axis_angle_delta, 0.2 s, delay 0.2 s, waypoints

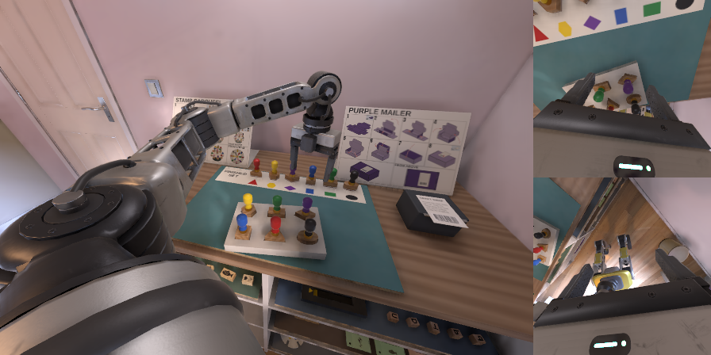R 301 -160 394, 0 0 -100, 0 -100 0, 110. L 459 311 169, 0 0 -100, 22 -98 0, 90. Base. Head 50 35. Camera 97 67 439, 53 63 -57, 76 -64 0

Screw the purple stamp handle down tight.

done
